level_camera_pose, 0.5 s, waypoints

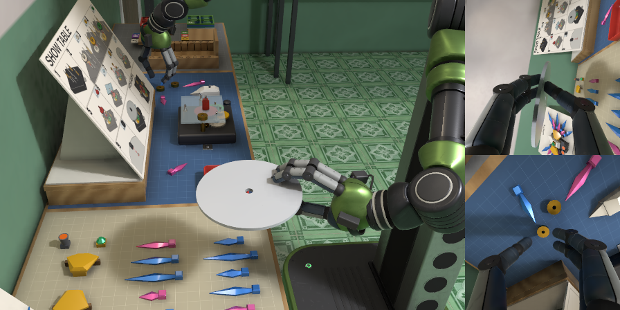R -204 573 1275, 1 100 0, 90 -1 -44, 32, tips 0 -25 145, 12 24 146, -12 24 147. L 89 447 603, -91 -17 37, -16 99 7, 0, tips 0 9 144, 12 -7 146, -12 -6 146. Base. Camera 625, 1 56 83, 100 -2 0
R449643569501600500590499456032t500500500i500500500m500500500 L522612401409483537484599507000t500500500i500500500m500500500 B500500500

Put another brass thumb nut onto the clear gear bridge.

R449652569500600500594500465032t500501500i500501500 L522612401409483537484598507000t500475485i500527483m500522488
